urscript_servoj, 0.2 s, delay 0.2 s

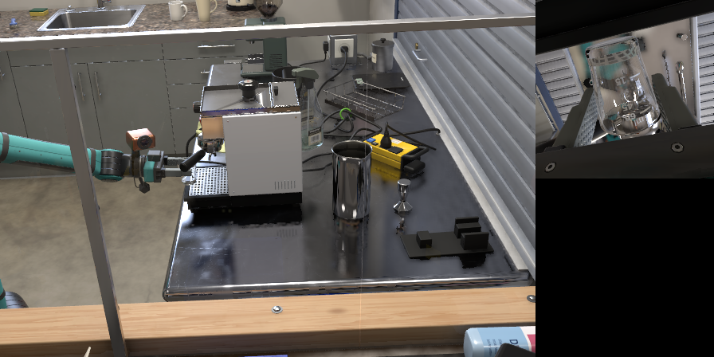R joints -26 -16 134 -118 40 128, 625 134 106, 98 -15 -9, 16 99 0, 54. Base. Camera 567 -1562 959, 15 87 -47, 98 -19 -5
servoj([-0.4547, -0.2847, 2.3418, -2.0601, 0.7040, 2.2403])
rq_move(130)
set_base([0.000, 0.000, 0.0000])

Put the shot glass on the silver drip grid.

servoj([-0.3916, -0.2119, 2.2848, -2.1417, 0.6647, 2.3064])
rq_move(139)
set_base([0.000, 0.000, -0.0002])
